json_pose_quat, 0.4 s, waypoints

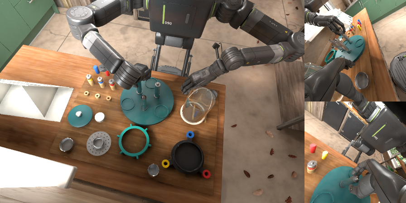R 434 -116 131, -1 0 -100, -99 12 1, 28, tips 15 25 124, 23 68 126, 6 68 125, -10 40 66, -21 39 59. L 356 146 63, 0 0 -100, -39 92 0, 96, tips 15 12 123, 21 -106 124, 4 -106 125, -13 -107 122, -28 -104 102. Base. Camera 828 25 755, -44 -8 -89, -21 98 1
{"right": {"position": [0.434, -0.116, 0.131], "rotation": [0.004, 0.665, -0.747, -0.002], "gripper": 0.028, "thumb": [0.015, 0.025, 0.124], "index": [0.023, 0.068, 0.126], "middle": [0.006, 0.068, 0.125], "ring": [-0.010, 0.040, 0.066], "little": [-0.021, 0.039, 0.059]}, "left": {"position": [0.356, 0.146, 0.063], "rotation": [0.001, 0.200, -0.980, 0.000], "gripper": 0.096, "thumb": [0.015, 0.012, 0.123], "index": [0.021, -0.106, 0.124], "middle": [0.004, -0.106, 0.125], "ring": [-0.013, -0.107, 0.122], "little": [-0.028, -0.104, 0.102]}, "base": [0.000, 0.000, 0.000]}

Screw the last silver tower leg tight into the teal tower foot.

{"right": {"rotation": [0.002, 0.471, -0.882, 0.000], "gripper": 0.003, "thumb": [0.015, 0.035, 0.123], "index": [0.023, 0.063, 0.125], "middle": [0.006, 0.060, 0.124]}}
